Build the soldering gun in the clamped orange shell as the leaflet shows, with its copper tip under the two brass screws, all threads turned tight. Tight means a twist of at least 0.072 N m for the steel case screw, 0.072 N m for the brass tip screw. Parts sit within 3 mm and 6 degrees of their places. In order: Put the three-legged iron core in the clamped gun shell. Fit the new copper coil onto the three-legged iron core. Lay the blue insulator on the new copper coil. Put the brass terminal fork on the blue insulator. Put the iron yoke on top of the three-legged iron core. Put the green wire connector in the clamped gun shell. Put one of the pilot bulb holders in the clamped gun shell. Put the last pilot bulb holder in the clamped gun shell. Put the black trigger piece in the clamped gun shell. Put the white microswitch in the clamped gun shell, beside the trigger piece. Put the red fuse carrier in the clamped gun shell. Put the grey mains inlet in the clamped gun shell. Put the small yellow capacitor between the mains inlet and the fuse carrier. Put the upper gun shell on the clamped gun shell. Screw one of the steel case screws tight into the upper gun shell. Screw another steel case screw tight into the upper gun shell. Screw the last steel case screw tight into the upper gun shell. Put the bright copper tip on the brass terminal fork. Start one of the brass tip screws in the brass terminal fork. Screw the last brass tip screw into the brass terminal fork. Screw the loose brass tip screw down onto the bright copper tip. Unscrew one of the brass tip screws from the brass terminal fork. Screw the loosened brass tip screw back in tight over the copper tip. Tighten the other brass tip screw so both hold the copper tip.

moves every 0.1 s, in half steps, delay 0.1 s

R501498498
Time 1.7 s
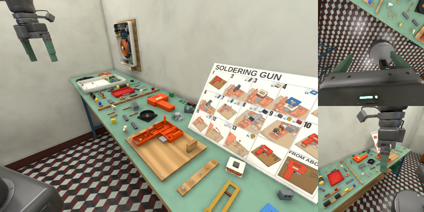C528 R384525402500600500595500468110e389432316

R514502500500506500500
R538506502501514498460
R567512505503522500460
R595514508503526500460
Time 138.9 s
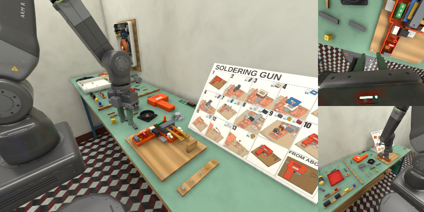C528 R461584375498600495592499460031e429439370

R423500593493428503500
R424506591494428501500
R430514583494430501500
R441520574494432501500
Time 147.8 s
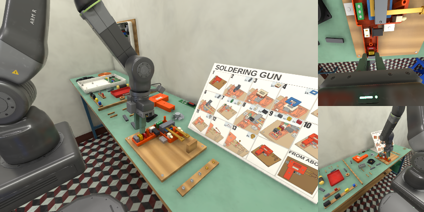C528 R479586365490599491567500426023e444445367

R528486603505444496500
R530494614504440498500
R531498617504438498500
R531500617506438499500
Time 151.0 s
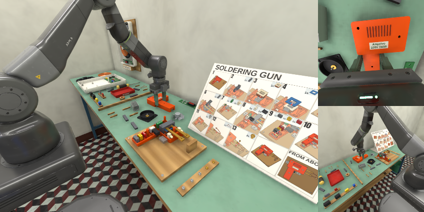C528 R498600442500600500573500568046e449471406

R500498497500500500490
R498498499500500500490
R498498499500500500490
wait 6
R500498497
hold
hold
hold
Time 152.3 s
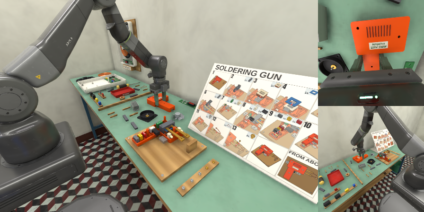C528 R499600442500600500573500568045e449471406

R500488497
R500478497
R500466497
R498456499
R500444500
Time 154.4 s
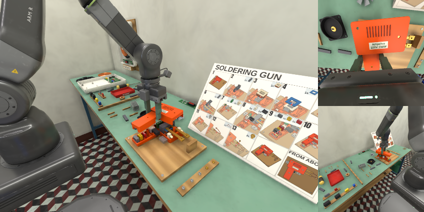C528 R492582373500600500567500426045e444444366

R497504493500510500500
hold
hold
R499498502
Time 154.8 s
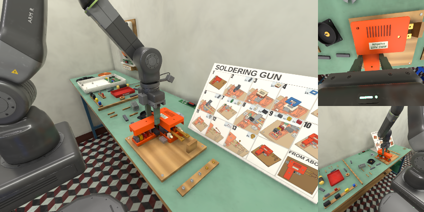C528 R491583371500600499560499420045e445444366

hold
R499498502
R499498502
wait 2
R497510500
R497522500500498500500
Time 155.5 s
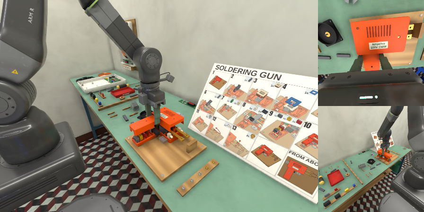C528 R492583372500600499560499420045e446445366

R497526500
R498524499
R498518499
R498510499
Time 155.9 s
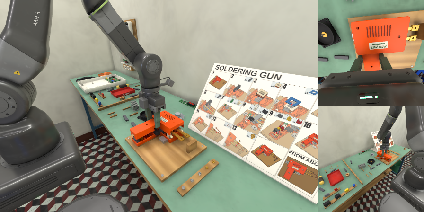C528 R491589372500600499561500421045e450448368

hold
R498500499
hold
hold
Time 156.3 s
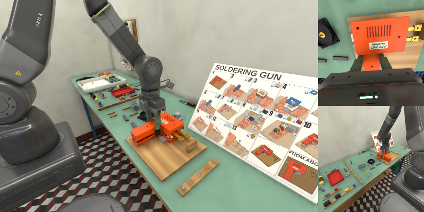C528 R492590372500600499561500421045e450448369

hold
hold
hold
R497498498
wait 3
R497502500
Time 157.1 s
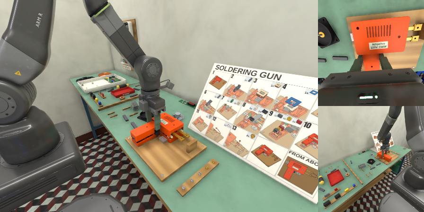C528 R491590372500600499561500421045e450448369

R497508500
R498512499
R498510499
R498506499
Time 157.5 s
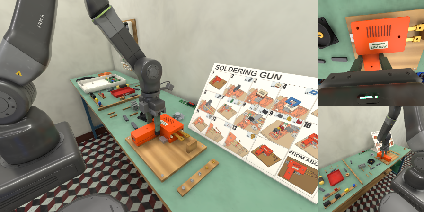C528 R491592372500600500561500421046e452450369

hold
hold
R498502499498500499510
R498502499498500499507
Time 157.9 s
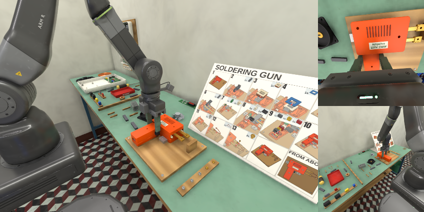C528 R491592372500600500561500421045e452450369

hold
hold
R497500500
hold
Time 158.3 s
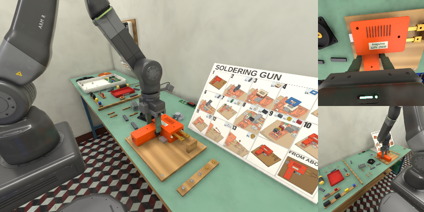C528 R491592372501600499561499421053e452450370

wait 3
R498492499
R498482499
R498470499
R500462497500500500467
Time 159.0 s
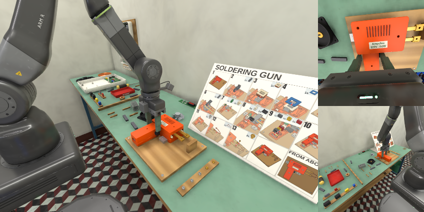C528 R491590372500600499561499421052e450448368

R506462477
R516466450
R527476419
R534486399
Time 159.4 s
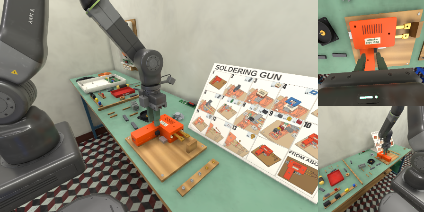C528 R494583365500600499561499421020e447444361

R538494390
R538498387500500500500
R539500385
R539502385
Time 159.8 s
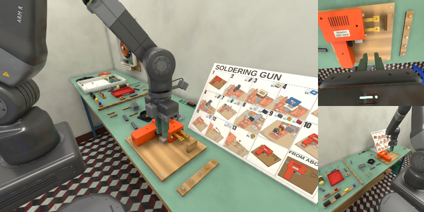C528 R503582342500600500561500421019e453446348

R536512389
R533524396
R526542418
R519554442
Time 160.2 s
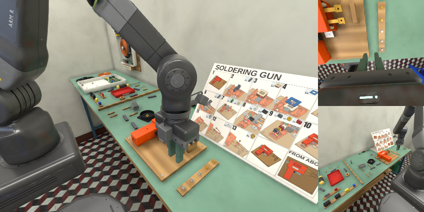C528 R511585319500600500561500421019e462452336

R510552468
R504542488500500500500
R500522497
hold
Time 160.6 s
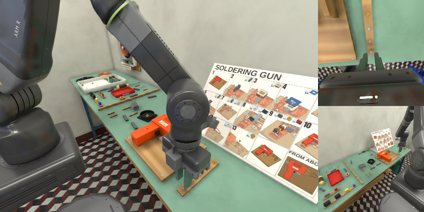C528 R513596313499600500561500421019e469458333

hold
hold
R498508503
R499516504
R500520503
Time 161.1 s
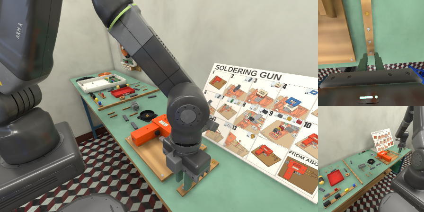C528 R513597313500600500561500421019e471459333

R499520502500500497500
R497518500
R497512500
R500506500
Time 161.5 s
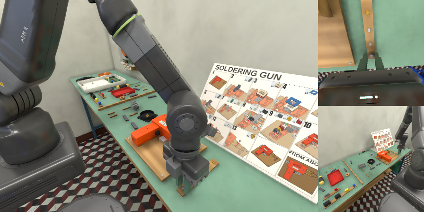C528 R513601313501600500561499421019e473462333

hold
R497498500
hold
hold
hold
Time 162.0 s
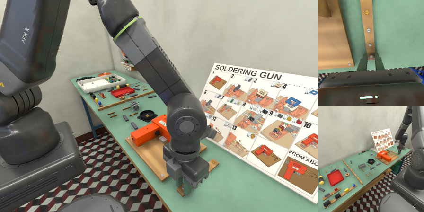C528 R513602313501600500561499421019e473462333

hold
R498498499
hold
hold
hold
R497498500500500500481
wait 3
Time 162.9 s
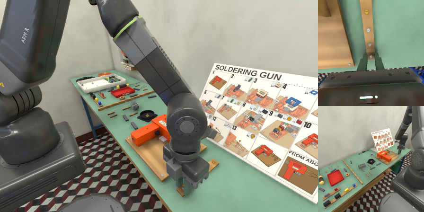C528 R513602313501600500561500421008e473462333

hold
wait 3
R497490500
R497480500
R499466502
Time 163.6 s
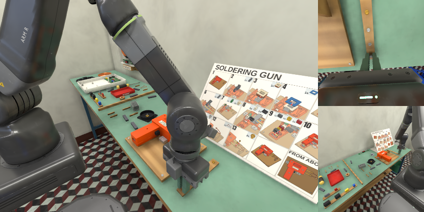C528 R513600313501600500561500421008e472461333

R499456502
R497446500
R497440500500496500500
R494446508500474500500
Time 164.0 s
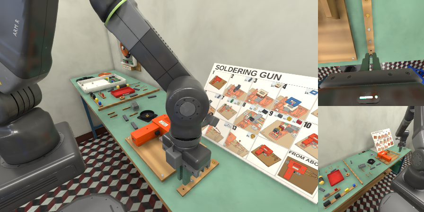C528 R513589313501600500562499421008e465454334

R487456522500446500500
R476466544500422500500
R466474566500406500500
R459482579500400500500
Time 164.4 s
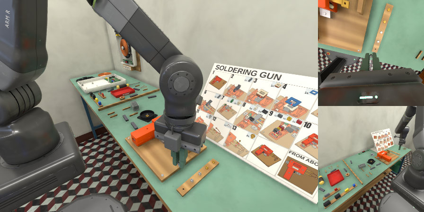C528 R509582322501600500593499463008e457448339

R458490585500398500500
R456496587502400501500
R454498587502400501500
R454498587500400500500
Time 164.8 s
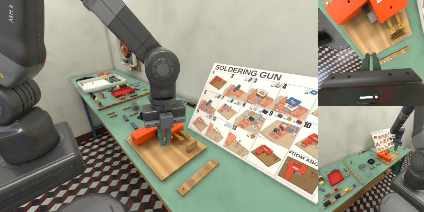C528 R500581340500600500593500536008e450444348

R454500587500398500500
R455502586502398501500
R457504582502400501500
R464508572502400501500
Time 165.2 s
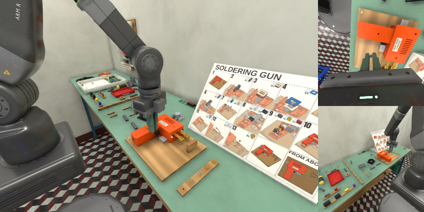C528 R490581358500600500544500590008e444442358

R469514559502402501500
R480518539503414500500
R487516522501430498500
R493510510500460500500
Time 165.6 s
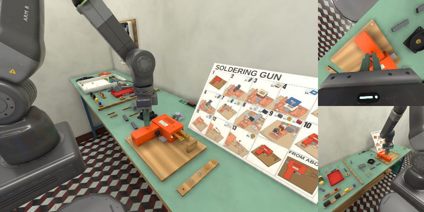C528 R485585367500600500482500598008e444443364

R498504503500486500500
hold
hold
R498500496
R498502496
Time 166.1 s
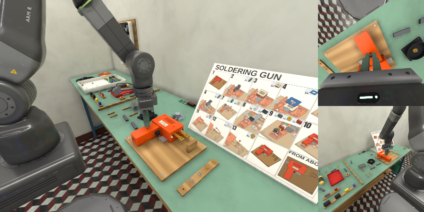C528 R485585367500600500476500597008e444444364

R500510497
R500516497
R498516499
R498510499501500498500
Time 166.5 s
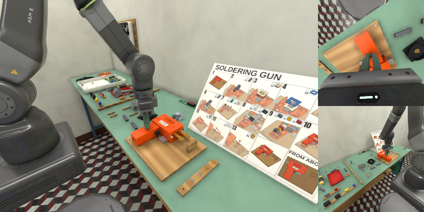C528 R485588367499600500476500597008e447445365

hold
hold
R499504502
R499502504
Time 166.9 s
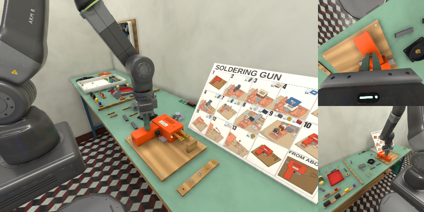C528 R485588367500600501476499597008e447445365

hold
R496502502
R494500498
R495498497
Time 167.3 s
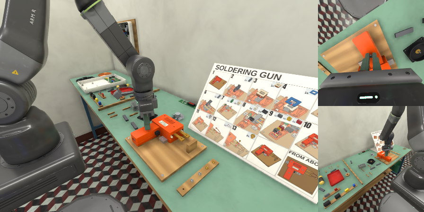C528 R485589367500600500476500597008e447446366

R496498495
R498498496
R501498496
hold
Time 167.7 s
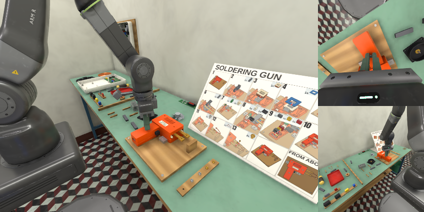C528 R485589367500600501476499597008e447446365

R501498498
R503500500
R500500500
R498500499
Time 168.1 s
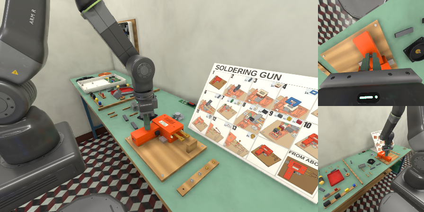C528 R485589367500600501476499597008e447446366

hold
R498500499
hold
hold
R498500499
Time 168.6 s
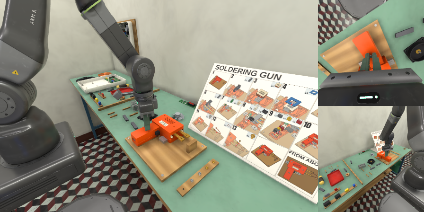C528 R485589367500600501476499597008e447446366

R498502499500506500500
R498500499500518500500
R498500499500536500500
R498500499500566500500
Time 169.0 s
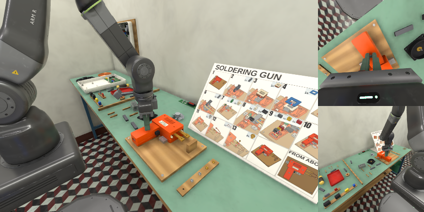C528 R485589367500600501489499599008e448446366

R498500499500594500500
R498500499500608500500
R498500499500610500500
R498500499500610500500
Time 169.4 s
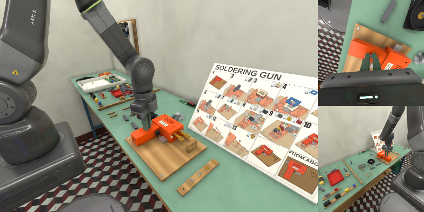C528 R485589367500600501559499581008e447446366

R498500499500610500500
R498500499499612502500
R498500499499612502500
R498500499500610500500
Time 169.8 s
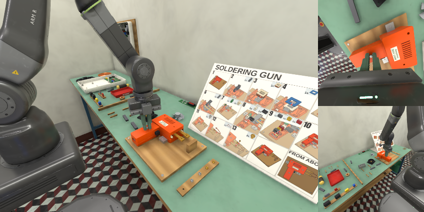C528 R485589367500600500599500512008e448446366

R498500499500610500500
R498500499500612500500
R498500499500612500500
R498500499500610500500
